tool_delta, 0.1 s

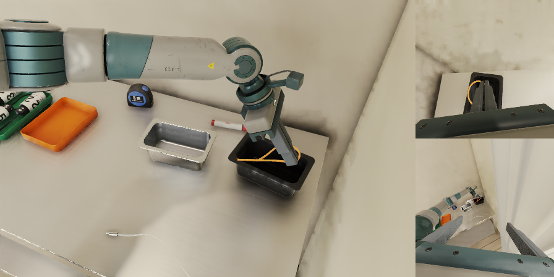R -276 25 -172, 48 62 62, 58 31 -75, 128. L 173 558 487, 47 87 -15, -30 0 -96, 1. Camera 650, -1 71 70, 100 2 0

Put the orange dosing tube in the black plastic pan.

R500499500500500500500 L482501523499498504499
